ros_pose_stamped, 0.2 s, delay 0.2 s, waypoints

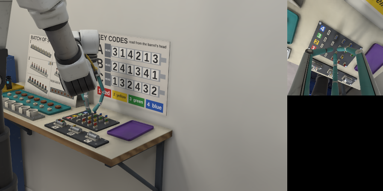R 510 83 51, -1 -1 -100, -7 -100 1, 16, tips 0 -14 199, 12 7 199, -13 8 200. Camera -488 -880 524, 79 55 -28, 58 -81 3
pose: {position: {x: 0.5096, y: 0.0831, z: 0.0511}, orientation: {x: 0.999, y: -0.034, z: -0.004, w: 0.004}}
gripper: {position: 0.0158}
thumb: {thumb_x: 0.0000, thumb_y: -0.0141, thumb_z: 0.1993}
index: {index_x: 0.0123, index_y: 0.0069, index_z: 0.1994}
middle: {middle_x: -0.0125, middle_y: 0.0076, middle_z: 0.1995}

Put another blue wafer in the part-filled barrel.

pose: {position: {x: 0.5541, y: 0.0972, z: 0.0313}, orientation: {x: 0.999, y: -0.038, z: 0.000, w: -0.002}}
gripper: {position: 0.0165}
thumb: {thumb_x: 0.0000, thumb_y: -0.0141, thumb_z: 0.1994}
index: {index_x: 0.0118, index_y: 0.0078, index_z: 0.1994}
middle: {middle_x: -0.0126, middle_y: 0.0076, middle_z: 0.1995}
